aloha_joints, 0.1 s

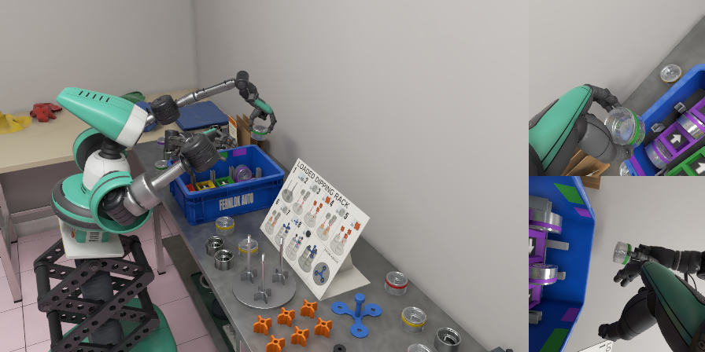R joints 138 13 -103 118 42 -98 47, 530 11 224, 67 -61 -42, 73 64 25, 74, tips 15 2 124, 24 91 125, 6 91 125, -10 40 66, -21 39 59. L joints 127 8 -85 38 84 -87 18, 700 84 260, -13 11 -99, -97 17 15, 60, tips 15 -8 125, 24 -83 125, 6 -84 125, -10 -42 56, -22 -42 51. Torso joints 143. Base. Camera -84 -1572 1059, 38 79 -49, 90 -43 1
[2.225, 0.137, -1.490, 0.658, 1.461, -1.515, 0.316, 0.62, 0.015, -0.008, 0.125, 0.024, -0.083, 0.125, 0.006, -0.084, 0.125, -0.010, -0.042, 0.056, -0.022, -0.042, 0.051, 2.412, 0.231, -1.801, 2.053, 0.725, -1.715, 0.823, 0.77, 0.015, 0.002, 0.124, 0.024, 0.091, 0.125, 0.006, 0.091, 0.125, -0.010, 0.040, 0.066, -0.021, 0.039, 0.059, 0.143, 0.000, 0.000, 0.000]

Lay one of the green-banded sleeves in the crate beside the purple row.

[2.263, 0.074, -1.494, 0.709, 1.474, -1.631, 0.403, 0.47, 0.016, -0.027, 0.123, 0.023, -0.073, 0.124, 0.006, -0.074, 0.123, -0.010, -0.042, 0.057, -0.022, -0.042, 0.051, 2.475, 0.146, -1.835, 1.995, 0.726, -1.683, 0.642, 0.77, 0.015, 0.003, 0.124, 0.024, 0.091, 0.125, 0.006, 0.091, 0.125, -0.010, 0.040, 0.065, -0.021, 0.039, 0.059, 0.143, 0.000, 0.000, 0.000]
